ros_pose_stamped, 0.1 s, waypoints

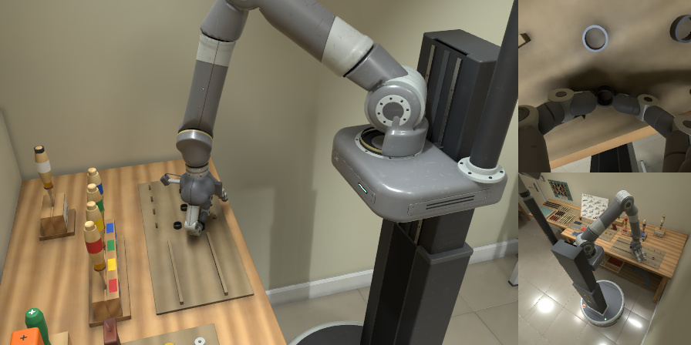R 450 -246 869, 0 -1 -100, -53 -85 1, 17, tips 0 -21 158, 30 125 157, 0 19 160, -30 125 157. Base. Camera 631 819 1721, -26 -80 -54, -95 31 1
pose: {position: {x: 0.4500, y: -0.2462, z: 0.8689}, orientation: {x: 0.961, y: -0.275, z: 0.002, w: 0.004}}
gripper: {position: 0.0166}
thumb: {thumb_x: 0.0000, thumb_y: -0.0209, thumb_z: 0.1579}
index: {index_x: 0.0303, index_y: 0.1251, index_z: 0.1566}
middle: {middle_x: 0.0000, middle_y: 0.0190, middle_z: 0.1600}
ring: {ring_x: -0.0303, ring_y: 0.1247, ring_z: 0.1566}
base: {forward: 0.0000, left: 0.0000, turn_left: 0.000}

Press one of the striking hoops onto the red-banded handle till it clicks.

pose: {position: {x: 0.4496, y: -0.2460, z: 0.8690}, orientation: {x: 0.961, y: -0.275, z: 0.002, w: 0.004}}
gripper: {position: 0.0149}
thumb: {thumb_x: 0.0000, thumb_y: -0.0219, thumb_z: 0.1578}
index: {index_x: 0.0303, index_y: 0.1249, index_z: 0.1568}
middle: {middle_x: 0.0000, middle_y: 0.0191, middle_z: 0.1595}
ring: {ring_x: -0.0303, ring_y: 0.1237, ring_z: 0.1576}
base: {forward: 0.0001, left: 0.0000, turn_left: -0.001}
